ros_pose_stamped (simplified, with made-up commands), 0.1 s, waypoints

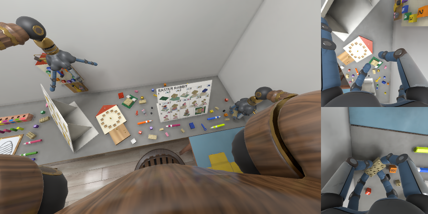R 380 -708 41, 0 0 -100, 61 79 0, 25, tips 0 -21 177, 38 0 178, 0 24 177, -38 1 178. L 696 429 343, 0 0 -100, 78 63 0, 38, tips 0 29 178, 144 0 159, 1 -29 178, -146 0 158. Base. Camera 100 -14 856, 48 -9 -87, -18 -98 0
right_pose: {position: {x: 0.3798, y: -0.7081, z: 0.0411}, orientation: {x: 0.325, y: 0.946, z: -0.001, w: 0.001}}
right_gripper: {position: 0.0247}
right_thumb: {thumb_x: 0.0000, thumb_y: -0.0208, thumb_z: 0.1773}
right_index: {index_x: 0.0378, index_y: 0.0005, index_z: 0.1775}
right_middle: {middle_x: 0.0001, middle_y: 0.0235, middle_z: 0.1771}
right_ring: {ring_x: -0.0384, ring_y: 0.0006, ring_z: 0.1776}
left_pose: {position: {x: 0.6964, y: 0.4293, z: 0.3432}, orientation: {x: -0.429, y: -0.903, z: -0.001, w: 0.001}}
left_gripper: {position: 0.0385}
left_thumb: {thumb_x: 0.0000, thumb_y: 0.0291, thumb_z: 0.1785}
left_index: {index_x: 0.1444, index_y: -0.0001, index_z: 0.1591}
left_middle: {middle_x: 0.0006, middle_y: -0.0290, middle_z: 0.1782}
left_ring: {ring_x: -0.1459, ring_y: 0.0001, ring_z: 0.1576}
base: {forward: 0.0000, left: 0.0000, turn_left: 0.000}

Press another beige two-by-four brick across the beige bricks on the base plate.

right_pose: {position: {x: 0.3803, y: -0.6972, z: 0.0525}, orientation: {x: 0.332, y: 0.943, z: -0.002, w: 0.000}}
right_gripper: {position: 0.0107}
right_thumb: {thumb_x: 0.0000, thumb_y: 0.0040, thumb_z: 0.1612}
right_index: {index_x: -0.0014, index_y: 0.0001, index_z: 0.1560}
right_middle: {middle_x: 0.0003, middle_y: -0.0120, middle_z: 0.1530}
right_ring: {ring_x: 0.0007, ring_y: 0.0000, ring_z: 0.1565}
left_pose: {position: {x: 0.6964, y: 0.4303, z: 0.3429}, orientation: {x: -0.429, y: -0.903, z: 0.000, w: 0.003}}
left_gripper: {position: 0.0389}
left_thumb: {thumb_x: 0.0000, thumb_y: 0.0290, thumb_z: 0.1784}
left_index: {index_x: 0.1465, index_y: -0.0002, index_z: 0.1569}
left_middle: {middle_x: 0.0006, middle_y: -0.0293, middle_z: 0.1784}
left_ring: {ring_x: -0.1457, ring_y: 0.0001, ring_z: 0.1577}
base: {forward: 0.0001, left: 0.0000, turn_left: 0.000}
